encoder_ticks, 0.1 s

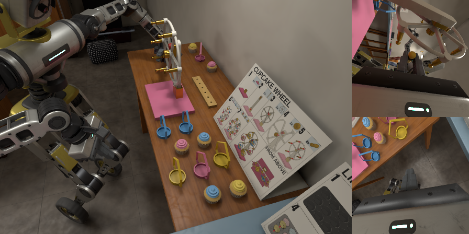R joints 93 64 -83 118 -88 74 -144, 438 -201 210, 28 29 -91, 34 -92 -19, 0. L joints 3 92 -54 78 19 102 -44, 285 406 170, 23 -96 18, 3 19 98, 14. Torso joints 339. Base. Camera 786 -503 768, -30 65 -70, 91 41 0
3101,2780,1100,3393,1045,2888,411,0,2084,3092,1432,2939,2261,3210,1546,14,339,0,0,2048

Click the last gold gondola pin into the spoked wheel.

3100,2780,1100,3393,1045,2888,411,0,2074,3090,1423,2966,2297,3225,1620,0,339,0,0,2048
